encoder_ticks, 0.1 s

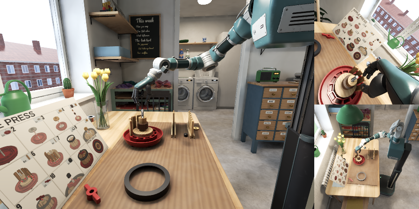R joints 45 42 -62 98 49 -51 16, 562 -79 958, 1 4 -100, 81 58 3, 20, tips 15 29 124, 24 64 125, 6 65 126, -10 40 66, -21 39 59. Torso joints 846. Base. Camera 253 612 1136, 31 -92 -24, -95 -31 -1
2563,2531,1337,3161,2610,1473,2228,20,15,29,124,24,64,125,6,65,126,-10,40,66,-21,39,59,846,0,0,2048

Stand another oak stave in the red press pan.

2497,2607,1359,3219,2560,1496,2296,20,15,29,124,24,64,125,6,65,126,-10,40,65,-21,39,58,846,0,0,2048
